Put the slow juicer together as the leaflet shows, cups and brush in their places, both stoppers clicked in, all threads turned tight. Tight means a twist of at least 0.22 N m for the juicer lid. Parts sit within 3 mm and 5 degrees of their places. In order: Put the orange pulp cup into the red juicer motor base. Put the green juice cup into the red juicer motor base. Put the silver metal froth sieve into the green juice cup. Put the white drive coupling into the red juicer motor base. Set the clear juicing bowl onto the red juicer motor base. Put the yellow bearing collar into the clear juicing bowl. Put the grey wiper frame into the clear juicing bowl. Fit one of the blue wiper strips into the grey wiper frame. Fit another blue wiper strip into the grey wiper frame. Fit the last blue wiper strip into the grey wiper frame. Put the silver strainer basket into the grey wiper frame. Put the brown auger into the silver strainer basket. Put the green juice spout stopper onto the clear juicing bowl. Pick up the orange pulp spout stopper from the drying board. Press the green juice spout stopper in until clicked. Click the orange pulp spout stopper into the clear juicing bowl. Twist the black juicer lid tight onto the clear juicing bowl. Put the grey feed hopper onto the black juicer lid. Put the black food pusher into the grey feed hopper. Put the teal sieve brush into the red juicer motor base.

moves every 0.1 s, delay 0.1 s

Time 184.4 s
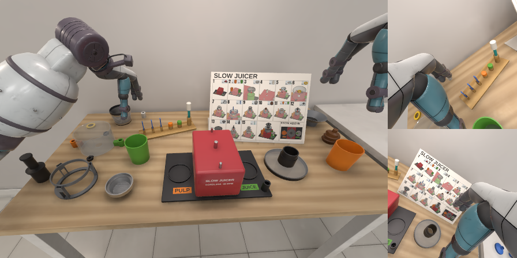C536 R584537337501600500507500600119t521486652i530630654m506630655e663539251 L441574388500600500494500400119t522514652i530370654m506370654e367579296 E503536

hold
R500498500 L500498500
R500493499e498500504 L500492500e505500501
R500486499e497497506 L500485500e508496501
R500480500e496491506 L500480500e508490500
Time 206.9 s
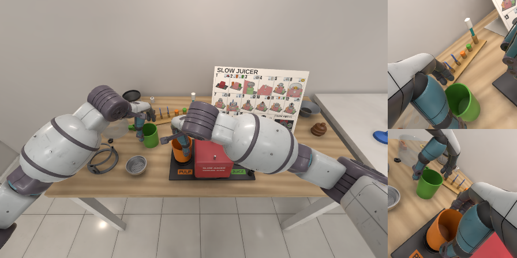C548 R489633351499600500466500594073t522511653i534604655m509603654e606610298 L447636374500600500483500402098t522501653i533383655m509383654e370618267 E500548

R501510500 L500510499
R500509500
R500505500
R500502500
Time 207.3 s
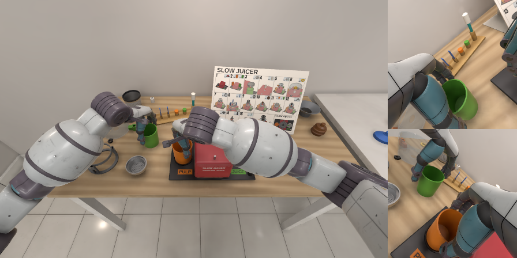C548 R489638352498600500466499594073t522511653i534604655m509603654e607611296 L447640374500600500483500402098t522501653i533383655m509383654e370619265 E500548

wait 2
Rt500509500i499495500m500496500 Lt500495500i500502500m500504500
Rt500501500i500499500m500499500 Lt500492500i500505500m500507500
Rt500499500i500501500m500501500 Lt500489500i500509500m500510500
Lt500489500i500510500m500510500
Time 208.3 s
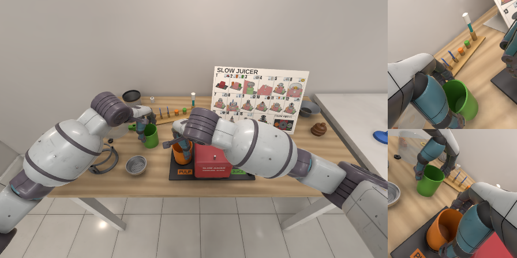C548 R489638352498600500466499594078t522508653i534606655m509605655e607612296 L447640374500600500483500402075t522491653i534395655m509395655e370619265 E500548

Ri500508500m500510500 Lt501480499i499503500m500507499
Rm500506500 Lt501484499i499506500
Lt501484499i499509500m500511499
hold
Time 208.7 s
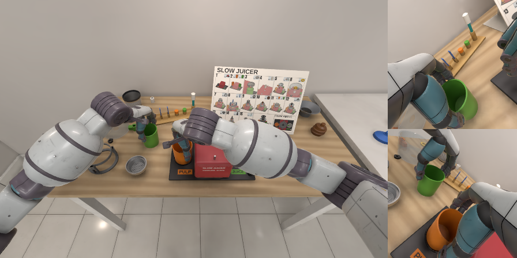C548 R489638352498600500466499594094t522501653i534615655m509615655e607612296 L447640374500600500483500402074t522487653i533393655m509393655e370619265 E500548

R500494500e501495504 L500494500t500484499
R500484500 L500484500
R500472500 L502470500
R500463500 L507459498
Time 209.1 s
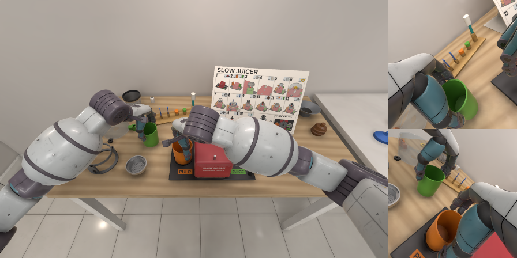C548 R489635352498600500466499594095t522500653i534615655m509616655e607610298 L447637374501600500483500402073t522488653i533394655m509394655e370618266 E500548

R505459501e500481514 L518456496
R513461503500499500500 L531461493
R526471506500498500500t499500500 L541466491
R541487509499497499500 L544467490
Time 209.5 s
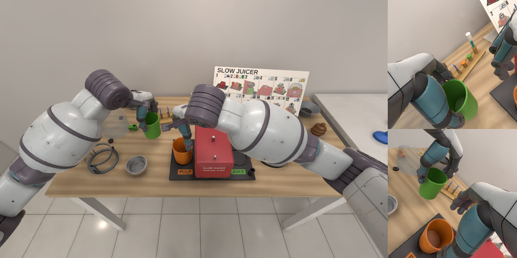C548 R492619352498600501465499594095t522500653i534615655m509616655e608603303 L455620372501600500483500401073t522488653i533394655m509394655e374615276 E500548

R551495512499497500500 L545467490
R555499513500497500500e548483471 L545468490
R555500513500497500500e547481469 L545469490
R555501513500497500500e543481468 L546471490
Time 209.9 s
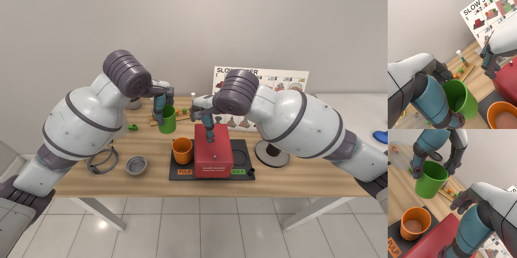C548 R511615357499600500461499592096t521500653i534615655m509616655e625596294 L473607368501600500483500401073t522488653i533394655m509394655e387614290 E500548

R554501513500497501500e540481468 L548476489e531483536
R554500513500497500500 L550481489e519468538
R555499513500497500500 L551486489e514459537
R554500512500497500500 L552491488500501500500e515457535
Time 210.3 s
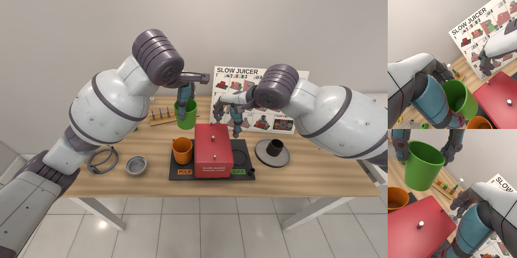C548 R535615362499600500457500590096t521500653i534615655m509616655e642588280 L494596363500600500483500401073t522488653i533394655m509394655e400606306 E500548

R554501512500497501500 L553495487e518457533
R554501512500497501500 L553498488e525463529
R555500514500498500500 L553500488e531468526
R555501513500498500500 L553503488e537477521
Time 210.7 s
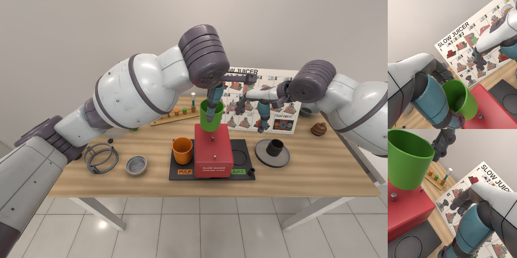C548 R558615367499600500452499588096t521500653i534615655m509616655e654579267 L517593358500600500482500402073t522488653i533394655m509394655e409588320 E500548

R554500513500497500500 L552507488e538478519
R555499513500497500500 L551510488e539482515
R554500512500497500500 L543519490e530483511
R554500513500497500500 L530529493e515482508
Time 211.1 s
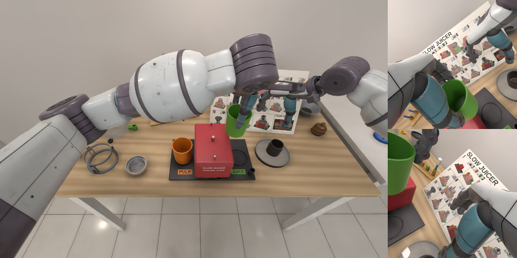C548 R582615373499600500448500586096t521500653i534615655m509616655e660572258 L539596353500600500482500402073t522488653i533394655m509394655e425579329 E500548

R553501513500497500500 L515537497e503490504
R553501513500497499500 L504543499e497508497
R553502513501497499500 L500545500e494520492
R554505513501497500500 L499545500e494523491
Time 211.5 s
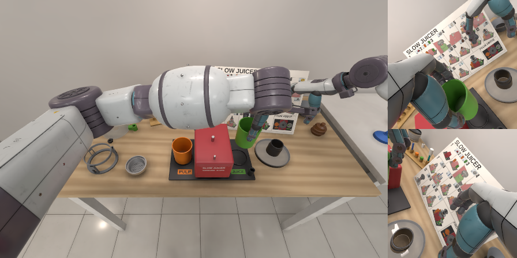C548 R605615378499600499444500583096t521500653i534615655m509616655e663568254 L548611351500600500482500402073t522488653i533394655m509394655e429575330 E500548

R554511512500497500500 L499540500e495521492
R552516512500497499500 L500532500e497516493
R550519512500498499500 L500519500
R548523512500498499500 L500508500
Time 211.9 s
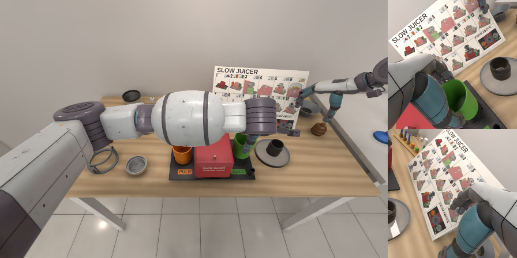C548 R628620383499600500440499580096t521500653i534615655m509616655e663568254 L548628351500600500482500402073t522488653i533394655m509394655e428584327 E500548

R546527511500497499500 L499502500
R545528511500497499500
R539525509500498499500
R529518507
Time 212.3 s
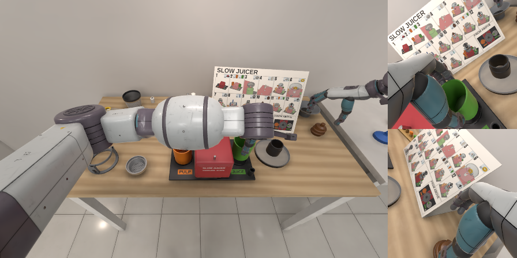C548 R649631388499600500437499577095t521500653i534615655m509616655e659574260 L548631351501600500482500402073t522488653i533394655m509394655e427585326 E500548

R517510504
R506504502500500499500
hold
hold
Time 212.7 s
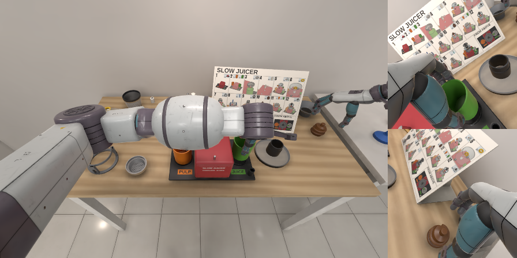C548 R657636390499600500436499577095t521500653i534615655m509616655e656577264 L548631351501600500482500402073t522488653i533394655m509394655e427585326 E500548

hold
L499505500
L498509500
L497511500499500501500
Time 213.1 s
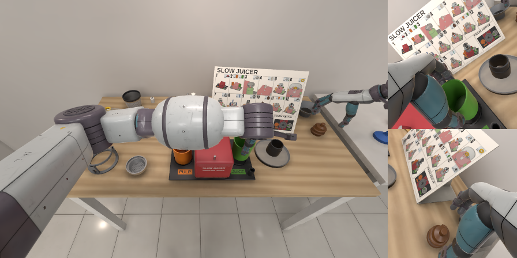C548 R657636390499600500436500577095t521500653i534615655m509616655e656576264 L548631351501600500482500402073t522488653i533394655m509394655e427586326 E500548

L498510500
L499511500
L500511500
L500508500
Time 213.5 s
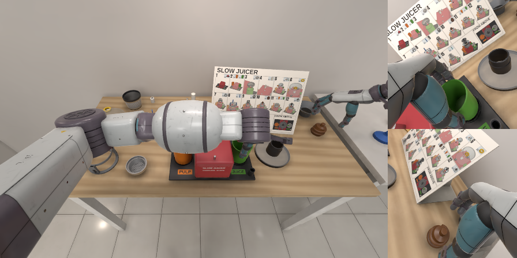C548 R657636390499600500436500577095t521500653i534615655m509616655e656576264 L547636351500600499482499402073t522488653i533394655m509394655e427588325 E500548

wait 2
Lt500491500i500504500m500505499
L500500500t500501500i500501500m500501500
L500499500i500499500m500499500
hold
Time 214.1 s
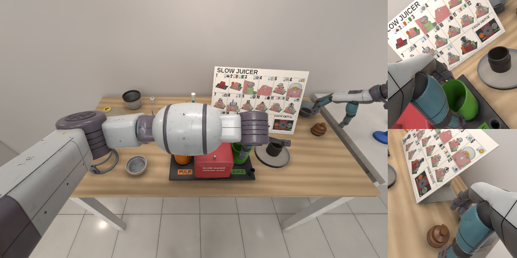C548 R657636390499600500436500577095t521500653i534615655m509616655e656576264 L547638351500600499482499402076t522490653i534394655m509394655e427589325 E500548

L500499500t500499500i500499500m500499500
L500497500t500501500i500498500m500499500
L500490500t500505500i500494500m500495500e500492504
L500481500t500510500i500491500m500491500e500488506
L500470500t500509500e501485507
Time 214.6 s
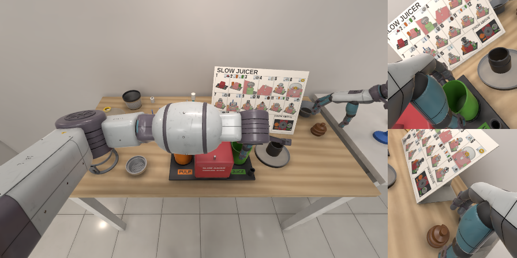C548 R657636390499600500436500577095t521500653i534615655m509616655e657576264 L547636351500600499482499402080t522491653i534390655m509391655e427588325 E500548

L498462500i500497500m500496500e499482507
L488465498500501500500e489482504
L475473497500503500500e474485500
L461483496500505500500e458490493
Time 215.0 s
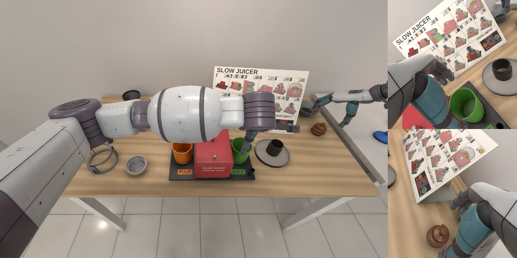C548 R657636390499600500436500577095t521500653i534615655m509616655e656576264 L545622351500600499481500402096t522500653i534384655m509384655e425581328 E500548

L451490496499507500500t500499500e446492487
L446494495499508500500e439492482
L445497494499507500500e438493477
L446498495500507500500e439492473
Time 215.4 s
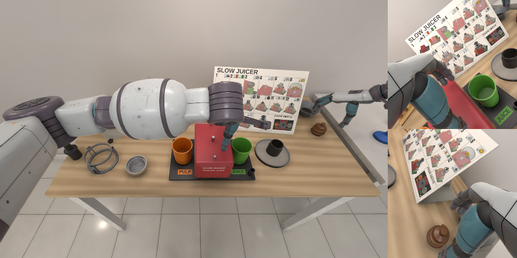C548 R657636390499600500436500577095t521500653i534615655m509616655e657576264 L526616349500600500472500404096t522500653i534384655m509384655e403576323 E500548

L446500495499507500500e440490468
L446501494499507500500e441490464
L446502494500508500500e443489460
L446507494499508500500e446490457
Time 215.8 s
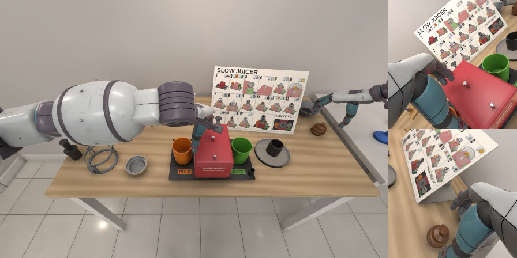C548 R657636390499600500436500577096t521500653i534615655m509616655e656576264 L502616346500600500462500408096t522500653i534384655m509384655e377573309 E500548

L447510495499507500500e449489454
L448515495499507500500e454490451
L449519495499506500500e459491450
L451523495500506500500e464491452
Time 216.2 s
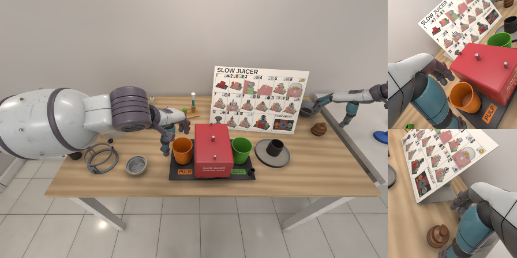C548 R657636390499600500436500577095t521500653i534615655m509616655e657576264 L480620344500600500451500413096t522500653i534384655m509384655e355568290 E500548

L453527495500506500500e469491454
L455529495500506500500e473491456
L455530495500506500500
L456530495499506500500
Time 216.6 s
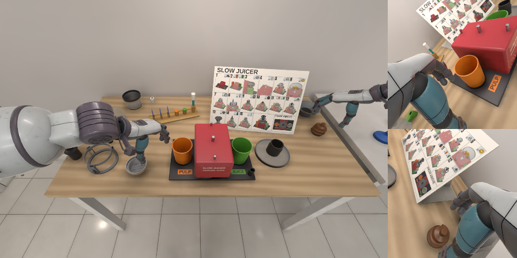C548 R657635390499600500436500577096t521500653i534615655m509616655e657576264 L459631341500600500443500418096t522500653i534384655m509384655e341564270 E500548

L458527496499506499500
L466522497500504499500
L477515498500503500500
L489508499
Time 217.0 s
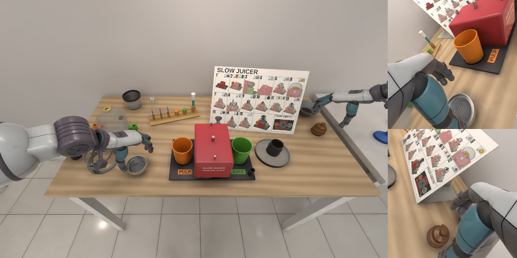C548 R657635390499600500436500577095t521500653i534615655m509616655e657576264 L442642340500600500437500422096t522500653i534384655m509384655e335561255 E500548

hold
hold
hold
L499506500t500502500i500498500m500498500
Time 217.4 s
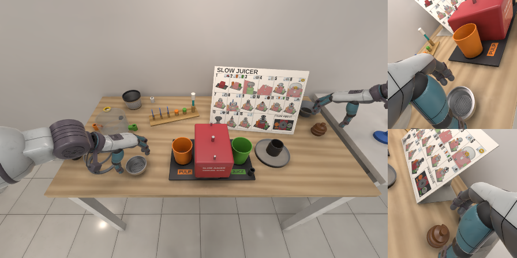C548 R657636390499600500436500577095t521500653i534615655m509616655e657576263 L439644339500600500436500423096t522500653i534384655m509384655e334560253 E500548

L499513501t500503500
L500517501m500498500
L500516501
L500515500
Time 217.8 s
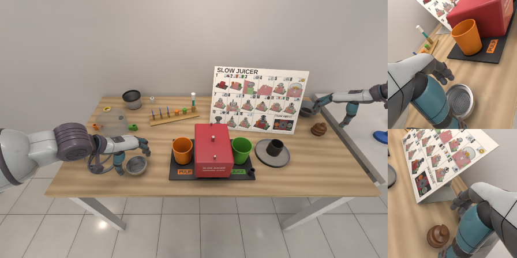C548 R657636390499600500436500577095t521500653i534615655m509616655e657576264 L439649340500600500436500423100t522502653i534382655m509382655e334562254 E500548

L500513500
L500508500
hold
hold
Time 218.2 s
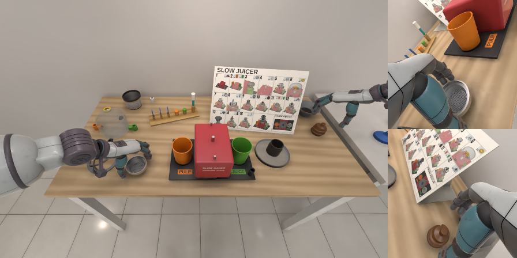C548 R657636390499600500436500577095t521500653i534615655m509616655e657576264 L438654340500600500436500423101t522503653i534382655m509382655e335564254 E500548

hold
Lt500497500i500503500m500503500
Lt500493500i500506500m500506500
Lt500490500i500509500m500509500
Lt500489500i500510500m500511500
Lt500489500i500511500m500511500
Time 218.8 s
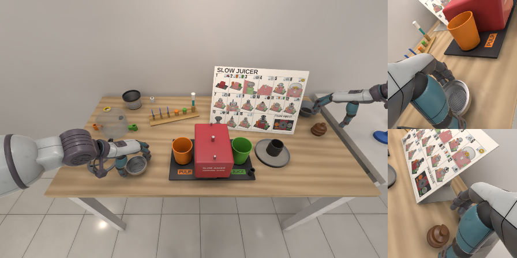C548 R657636390499600500436500577095t521500653i534615655m509616655e657576264 L438654340500600500436500423085t522495653i534390655m509389655e335564254 E500548

Lt500498500i500501500m500501499
Lt500492500i499501500m500501499
Lt500485500i499503500m500503499
L500493500i499505500m500505499e499494500
L500482500t501486500i500508500m500508500e498490499
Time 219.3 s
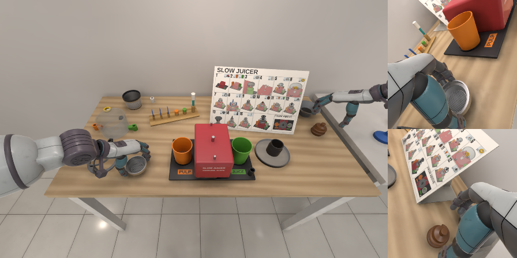C548 R657636390499600500436500577095t521500653i534615655m509616655e657576264 L438654340500600500436500423080t521491653i534392655m509392654e335564254 E500548

L503469501e497488499
L510460500500499500500e499490502
L521456502500497500500i499508500m500508499e503494511
L535461504500495500500e510502525
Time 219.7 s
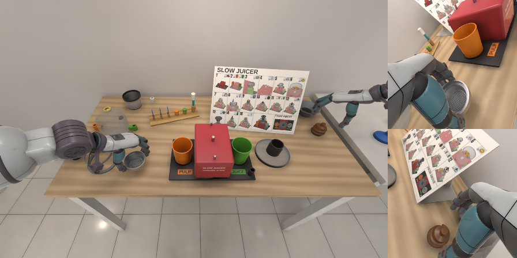C548 R657636390499600500436500577095t521500653i534615655m509616655e657576264 L440642340500600500436500423079t522491653i534392655m509392655e334560254 E500548

L544467505500494500500e516509536
L547467506500494500500e520508542
L547468505500493501500
L547467505500493501500
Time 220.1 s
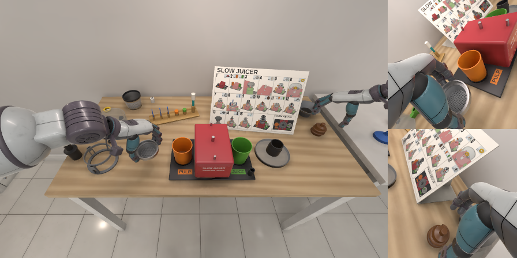C548 R657636390499600499436500577095t521500653i534615655m509616655e657576264 L457627342500600500443500418078t522491653i534392655m509393655e340562268 E500548

L548470505500494500500
L549473505500494500500e537504551
L551477505500493500500e543503553
L553481506501493500500e549504552
